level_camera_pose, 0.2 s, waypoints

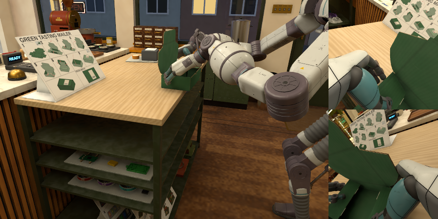R 100 305 1395, 1 55 -83, -98 16 9, 83, tips 23 6 153, 29 110 155, 6 110 154. L 51 316 1182, -27 66 70, 79 -26 56, 48, tips 23 -24 153, 30 -93 154, 6 -93 154. Base. Camera 1240, 0 39 92, 100 -1 0
R525576599501555417402516509083t500500500i500500500m500500500 L513579546473566570579474556048t500500500i500500500m500500500 B500500500

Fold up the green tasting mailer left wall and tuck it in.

R525580598499557418401513510068t482511498i501500499m500500501 L512582547465571561573480565042t499496500i500504500m500503500
